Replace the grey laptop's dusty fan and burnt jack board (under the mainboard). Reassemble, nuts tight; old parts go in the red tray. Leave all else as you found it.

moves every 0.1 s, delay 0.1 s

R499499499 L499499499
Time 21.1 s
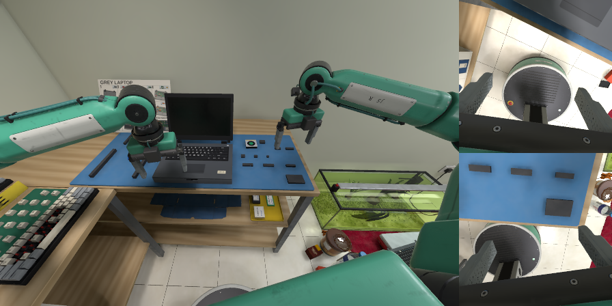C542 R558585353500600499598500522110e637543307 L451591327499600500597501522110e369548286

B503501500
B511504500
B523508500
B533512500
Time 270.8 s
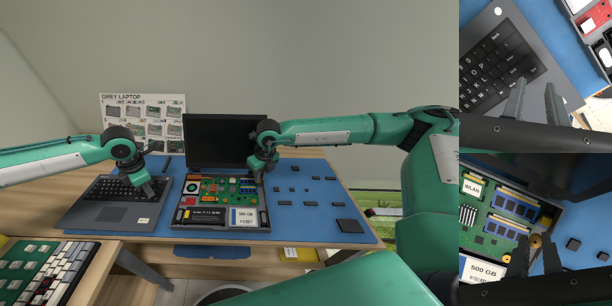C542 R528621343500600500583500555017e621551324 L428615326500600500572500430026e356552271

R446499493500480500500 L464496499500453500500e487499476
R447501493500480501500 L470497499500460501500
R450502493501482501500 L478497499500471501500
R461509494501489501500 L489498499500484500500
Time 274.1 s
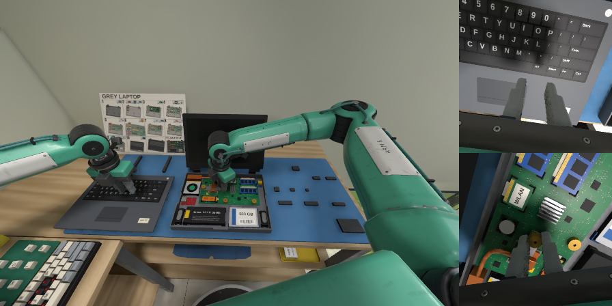C542 R495629339501600500547500412017e585555341 L412614326500600500600500497026e349551258

R502500499500559500500
R502500499501559500500e499500500
R502500499501559500500
R502500499500559500500
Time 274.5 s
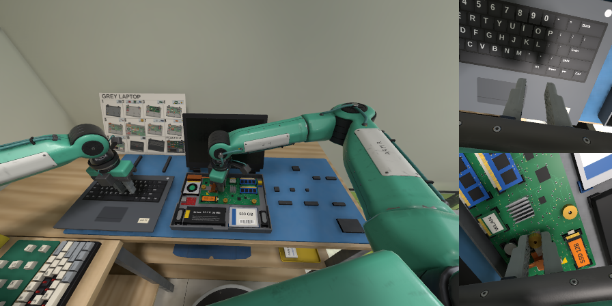C542 R495629340500600500460501408017e586555341 L412614326500600500600500497026e349551258

R502500499500559501500
R502500499500559500500
R502500499500559500500e499501501
R502500498500559500500 Le501498502
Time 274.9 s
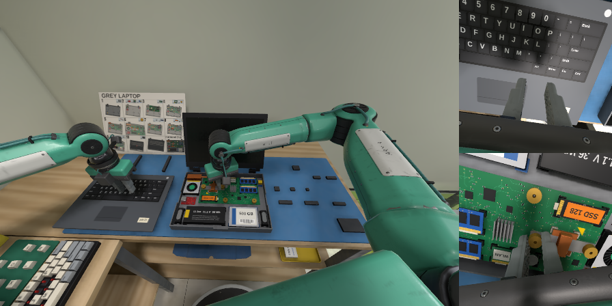C542 R495628340500600500404501474017e586557341 L412613326500600500600500497026e349551258

R502500498500559500500e501503500
R502500498500559501500
R501500498500545501500
R501500498500522500500
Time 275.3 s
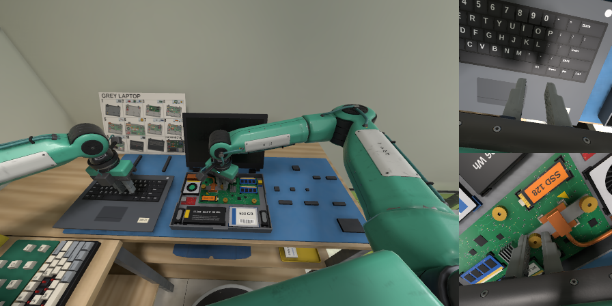C542 R496629340500600500419500559017e587557341 L412613326500600500600500497026e349551258

hold
hold
R501500498500474500510e498498501
R501499498500449500508 Le500501501
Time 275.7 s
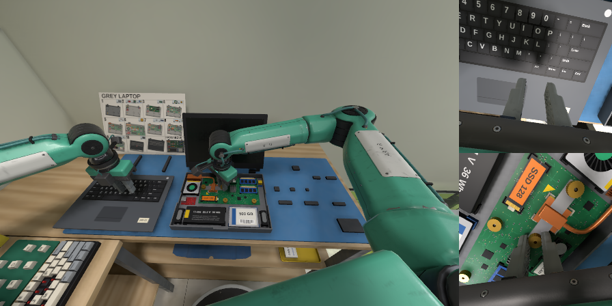C542 R496629340500600501433500574017e587558341 L412613326500600500600500497026e349551258

R500499498500441500500e498498501
R500499499500441499500 Le501504502
R500497500500441499500e496495501
R501499499500441500500 Le501505502
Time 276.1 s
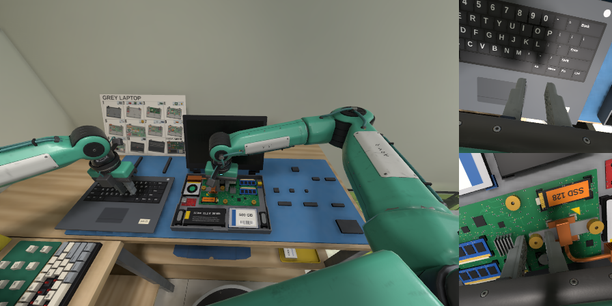C542 R495630340500600501400500501025e586559341 L412615326500600500600500497026e349552258

R500497499500441500500e500496500
R501501498500441500500
R500498500500441500500
R501499500500441500500e500497500
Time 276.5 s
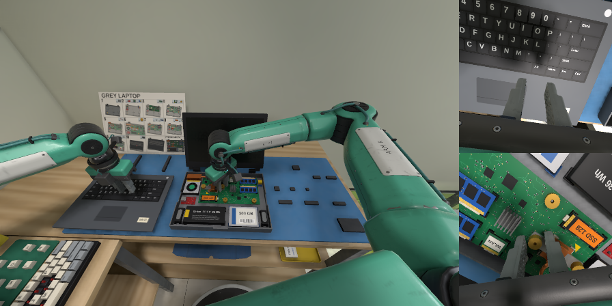C542 R495628339501600501437501422025e586555341 L412613326500600500600500497026e349551258

R501500499500441500500 Le501495502
R501499499500441500500
R501499499500441499500
R501500499500441499500
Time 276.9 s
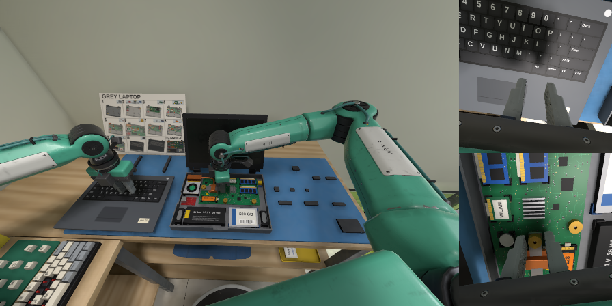C542 R495629339500600501521501402025e586555341 L412614326500600500600500497026e349551258

R500499499500441500500
R501499499500441500500
R501499500500441500500e499498500
R501499500500441499500
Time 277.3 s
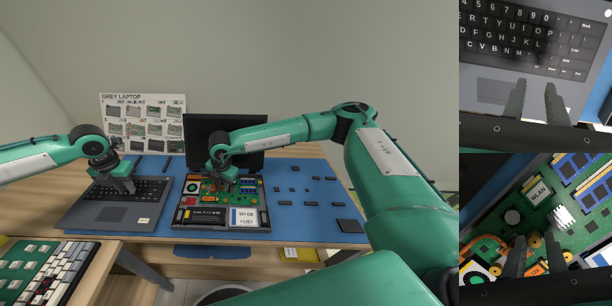C542 R495629339500600501590500456025e586556341 L412614326500600500600500497026e349551258

R500499499500441499500
R500500499500449500475
R501500499500491500500e499500500
R502499499500535500500
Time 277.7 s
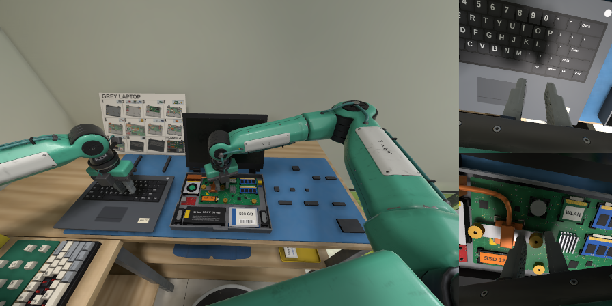C542 R495629339500600501592500538019e586555341 L412614326500600500600500497026e349551258

R501499499500555500500
R501499499500559501500e501501500
R501499499500559501500
R501499499500559500500
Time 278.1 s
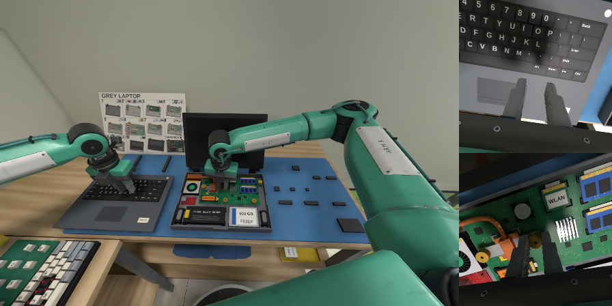C542 R495628339501600501596500471017e586554341 L412613326500600500600500497026e349551258

R501499499500559500500
R501499499500559501500e500500500
R501499499501560501500
R501499499501559501500
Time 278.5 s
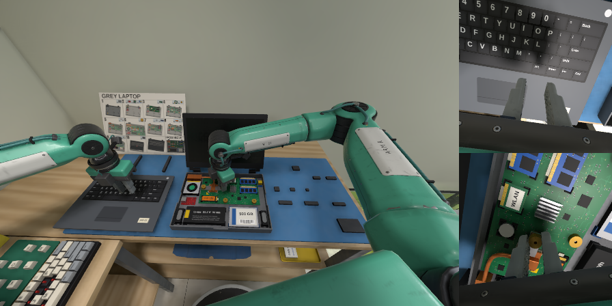C542 R495629339501600500537500407017e586555341 L412614326500600500600500497026e349551258

R501499499500559500500
R501499499500559500500e500500500
R501499499500559501500
R501499499500559501500
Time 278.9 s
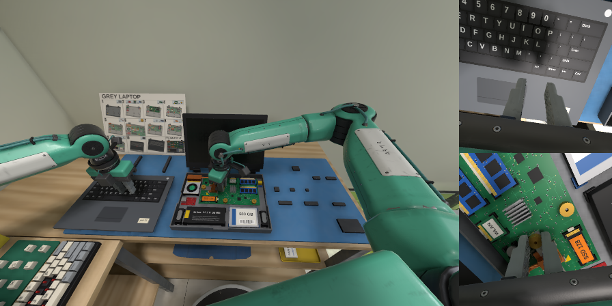C542 R495628339501600500450500413017e586555341 L412613326500600500600500497026e349551258

R501499498500559500500
R501499498500559500500
R501499498500559500500
R501499498500559500500e499500501
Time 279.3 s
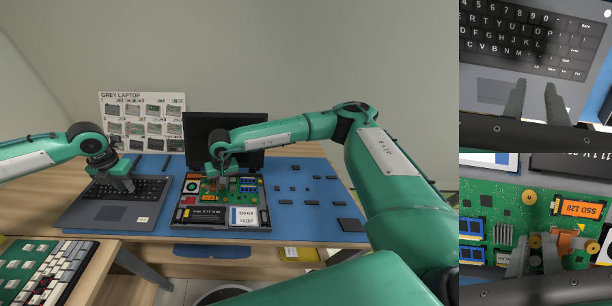C542 R495627339500600500401500484017e586556341 L412612326500600500600500497026e349550258

R501499498500559500500
R501499499500551501510
R501499499500509500508
R501499499500465500500
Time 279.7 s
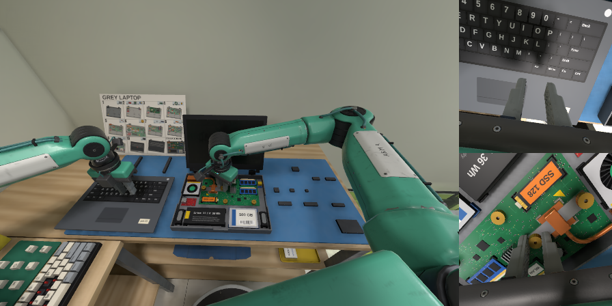C542 R495630339500600500423500564026e587559341 L412615326500600500600500497026e349552258

R500499499500445500500e498497500 Le501501502
R500499499500441500500
R501499499500441500500
R501499499500441500500
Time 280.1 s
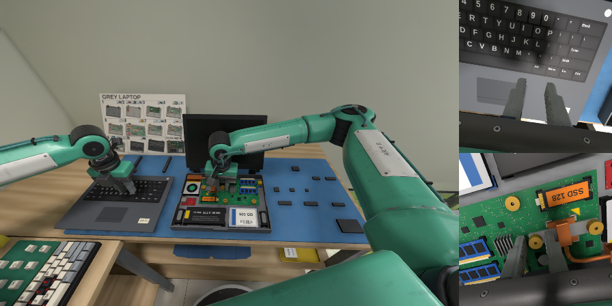C542 R495629339500600500400500501025e586557341 L412614326500600500600500497026e349551258

R501499500500441500500e499498500
R501499500500441500500
R501499499500441500500
R501499499500441500500e499497500
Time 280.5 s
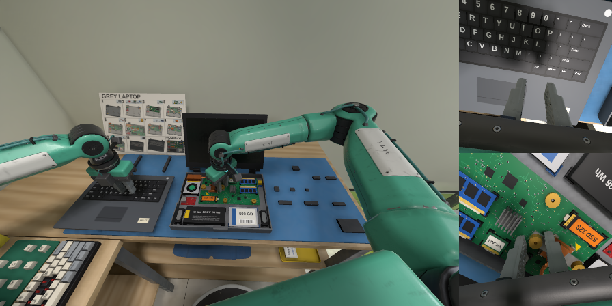C542 R495629339500600500437500422025e586556341 L412614326500600500600500497026e349551258

R501500499500441500500
R500499499500441500500
R500499499500441500500
R501499499500441500500e499497500
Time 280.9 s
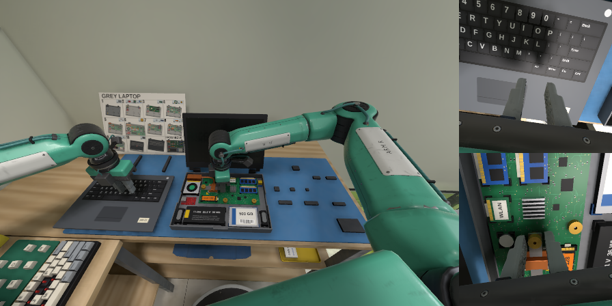C542 R495628339500600500521500402025e586555341 L412613326500600500600500497026e349551258

R501499499500441500500
R501499500500441500500
R501500500500441499500
R501500499500441499500e497498501
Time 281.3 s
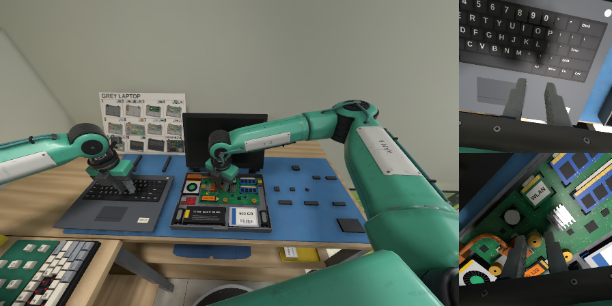C542 R495628339500600500590500456025e586555341 L412613326500600500600500497026e349551258

R500499499500441500500
R501499499500449500475
R501500499500491500500
R501499500500535500500e499500500
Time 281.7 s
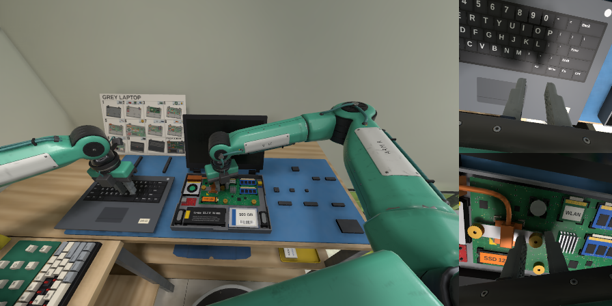C542 R495630339501600500592499538021e586556341 L412615326500600500600500497026e349551258

R501499500500555500500
R501499500501559501500
R501499500501560501500
R501499500500560500500e498499500
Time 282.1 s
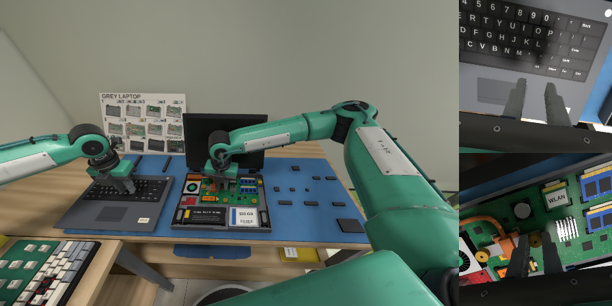C542 R495629339501600500596500471017e586555341 L412614326500600500600500497026e349551258

R501499499500559500500
R501499499500559501500
R502499499501559501500
R502499499501559500500
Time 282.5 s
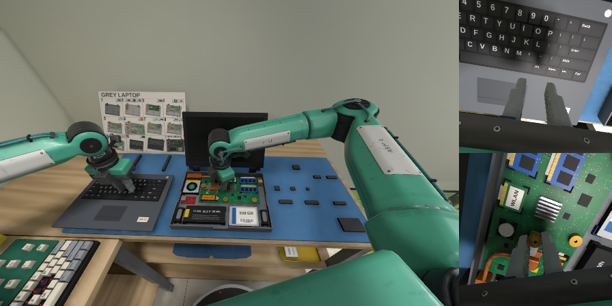C542 R495627339500600500537500407017e586554341 L412612326500600500600500497026e349550258

R502499499500559500500
R502499499500559500500e499500501
R502499498500559500500
R502499498500559500500
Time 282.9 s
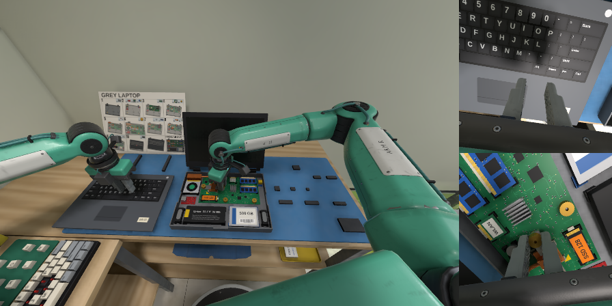C542 R495629339500600500450501413017e586556341 L412614326500600500600500497026e349551258

R502499498500559500500
R501499498500559501500e500501500 Le501502502
R501499498500559501500
R501499498500559500500
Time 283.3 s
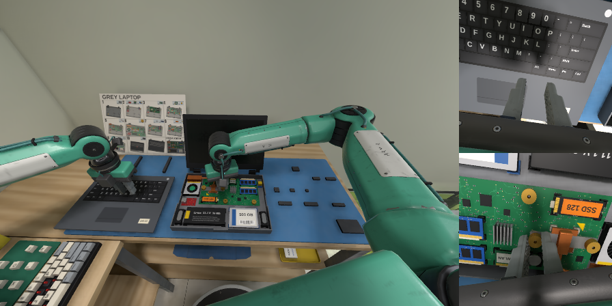C542 R495630340500600501401501485017e586558341 L412615326500600500600500497026e349551258

R501499498500559500500e499503501
R501499498500555501500 Le501503502
R500498498500534501500e499499500
hold
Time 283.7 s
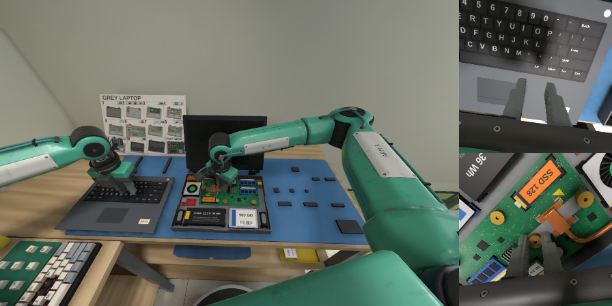C542 R496630340501600501425500566017e586559341 L412615326500600500600500497026e349552258

R500498498500501500500
hold
R500498498500496500510
R500498498500475500508
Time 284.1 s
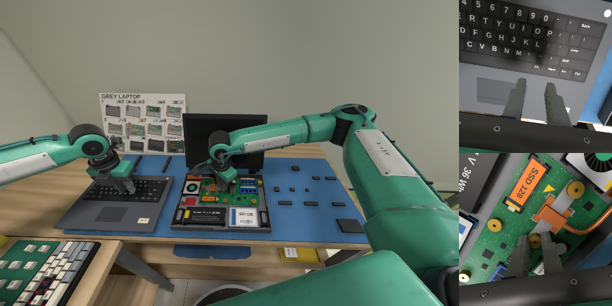C542 R495629340501600501432500574017e586557341 L412614326500600500600500497026e349551258

R501499499500452500500
R501500499499442500500
R501500499500441500500
R500499499500441500500e498496500
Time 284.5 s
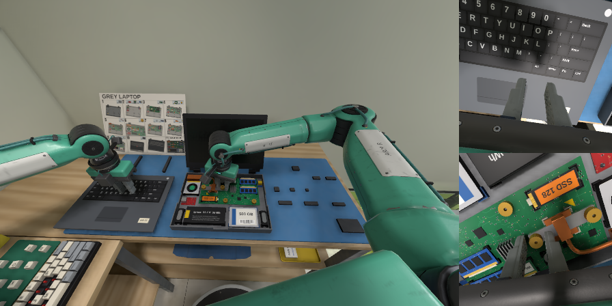C542 R495629339500600500403500523025e586557341 L412614326500600500600500497026e349551258

R500499499500441499500 Le501501502
R501499500500441499500
R501499500500441500500
R501500499500441500500
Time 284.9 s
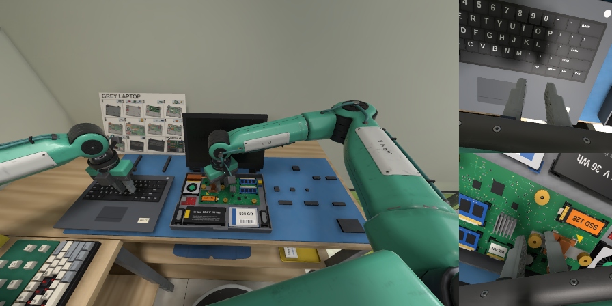C542 R495629339501600500421501438025e586555341 L412614326500600500600500497026e349551258

R501498499500441500500
R501499499500441500500
R501500499500441500500e499499500
R500499499500441500500
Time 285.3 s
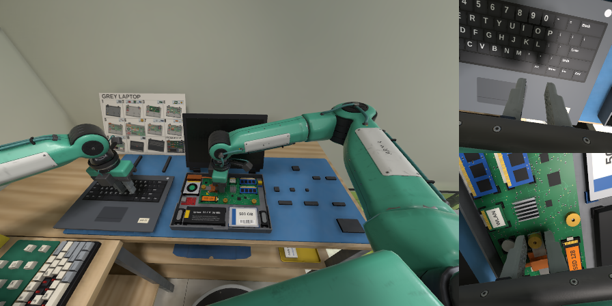C542 R495629339501600501499501400025e586556341 L412614326500600500600500497026e349551258

R500499499500441500500
R501499499500441499500
R501499500500441499500e498498500
R501499500499441500500 Le501500502
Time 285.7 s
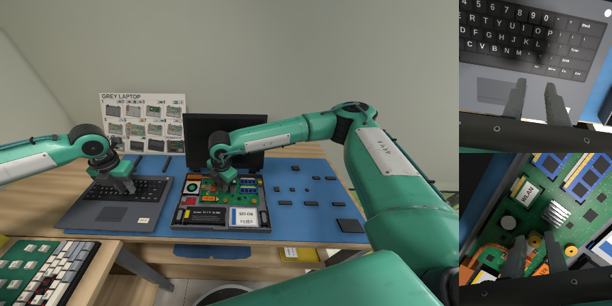C542 R495629339501600501578500437025e586555341 L412614326500600500600500497026e349551258

R501499499499441500500
R501499499500441500500
R501501499500449499475
R501499500500491500500
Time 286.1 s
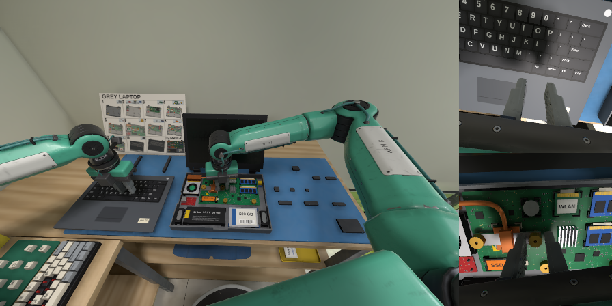C542 R495629339500600500598500522025e586554341 L412614326500600500600500497026e349551258

R501499499501535500500
R501499499501555500500e500498500
R501499499500559501500
R501499499500560501500
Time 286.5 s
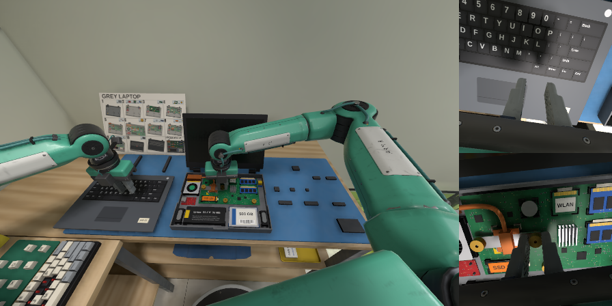C542 R495628339501600501600499493017e586554341 L412613326500600500600500497026e349551258

R501499499500560501500
R501499499500559501500
R501499499500559500500e500500501
R501499499500559500500
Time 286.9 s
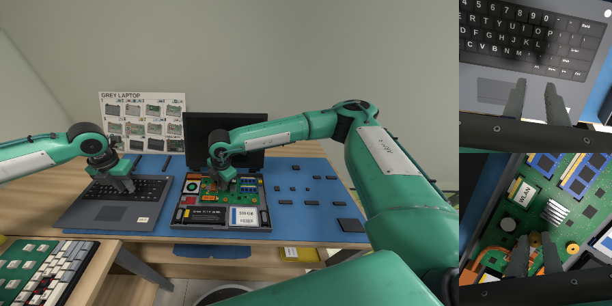C542 R495628339500600500557500418017e586554341 L412613326500600500600500497026e349551258

R501499499500559500500
R502499499500559500500
R502499499501559501500e500501499
R502499498501559500500
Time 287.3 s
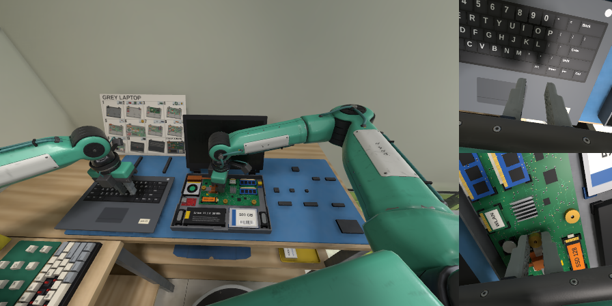C542 R495630339501600500471500404017e586558341 L412615326500600500600500497026e349552258

R502499498500559500500
R501499498500559500500
R501499498500559500500e499500501
R501499498500559501500
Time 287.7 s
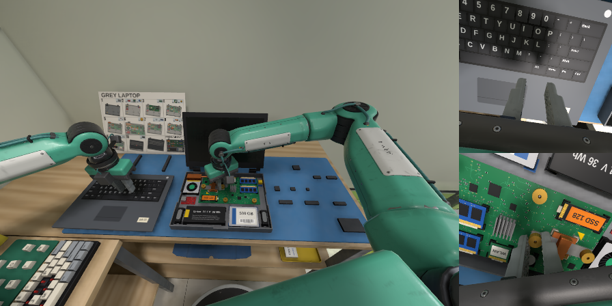C542 R495628339501600501407501463017e586556341 L412612326500600500600500497026e349551258

R501499498500559501500
R501499498500559501500e500503500 Le501502501
R501499498499551500510
R501499498499509500508
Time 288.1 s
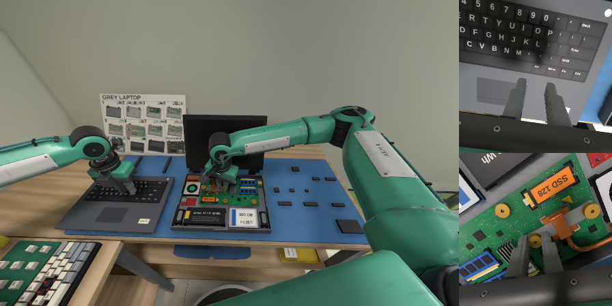C542 R495629340500600501413500550017e586557341 L412614326500600500600500497026e349551258

R500499498500465500500
R500499499500445500500e499498501
R501499500500441500500 Le501504503
R501500500500441500500e499497500
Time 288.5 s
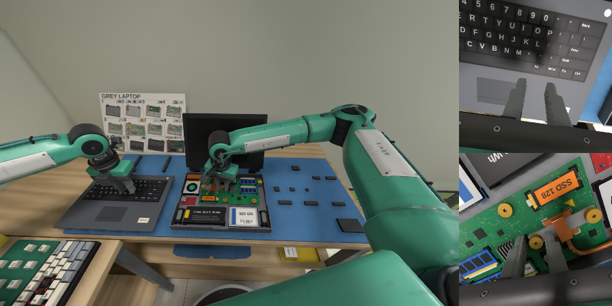C542 R495630339501600500403501523025e586558341 L412614326500600500600500497026e349551258

R501500499500441500500
R500497499500440500500
R501499499500441500500
R501499499500441500500e499497500
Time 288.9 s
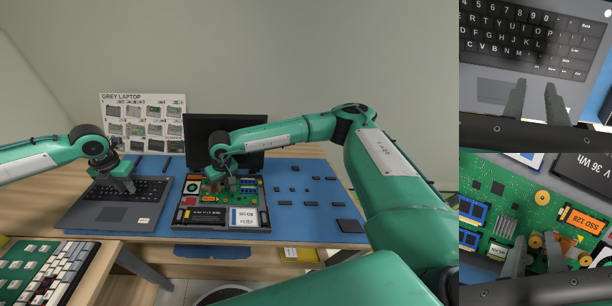C542 R495629339501600500421501438025e586556341 L412614326500600500600500497026e349552258

R501499499500441500500
R500499499500441500500
R501499500500441500500
R501499500500441500500e499497500
